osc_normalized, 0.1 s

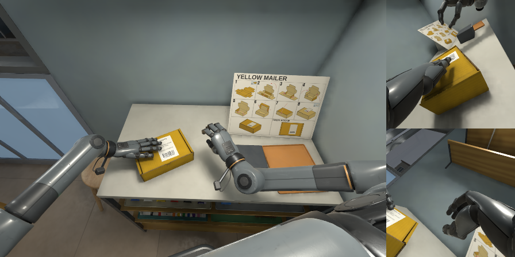R 483 -191 172, 80 13 -59, 58 11 81, 25, tips 17 26 124, 25 67 124, 6 67 125, -14 67 121. L 539 88 39, -4 -21 -98, -24 95 -19, 29, tips 58 -103 74, 33 -143 97, 6 -155 99, -22 -146 95. Base. Head -17 50. Camera 123 -22 692, 61 -19 -77, -29 -96 0

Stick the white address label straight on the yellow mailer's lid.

[0.000, 0.000, 0.000, 0.000, 0.000, 0.000, 0.48, 0.000, 0.000, 0.000, 0.000, 0.000, 0.000, 0.000, 0.000, 0.000, 0.000, 0.000, 0.000, -0.006, 0.002, 0.057, 0.000, 0.000, 0.000, 0.41, 0.000, 0.000, 0.000, 0.000, 0.000, 0.000, 0.000, 0.000, 0.000, 0.000, 0.000, 0.000, 0.000, 0.000, 0.000, 0.000, 0.000]
